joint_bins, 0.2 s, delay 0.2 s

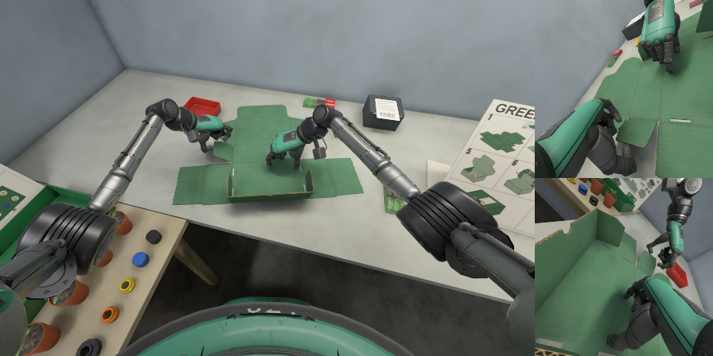R joints 49 12 -44 54 71 -68 -69, 550 -34 17, 3 1 -100, 8 100 1, 48, tips 15 2 124, 14 85 125, 6 44 73, -10 40 65, -21 39 58. L joints 40 20 -22 62 55 -61 -44, 611 180 40, 5 -4 -100, -69 72 -6, 27, tips 16 -18 106, 16 -76 108, 6 -43 74, -10 -40 66, -22 -39 60. Torso joints 304. Base. Head 1 51. Camera 100 3 570, 58 1 -81, 2 -100 0

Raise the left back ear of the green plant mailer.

128 128 128 127 128 128 128 127 128 128 128 128 128 128 128 128 128 128 128 128 128 128 128 131 122 124 134 120 126 141 66 128 128 128 128 128 128 128 128 128 128 128 128 128 128 128 128 128 128 128 128 128
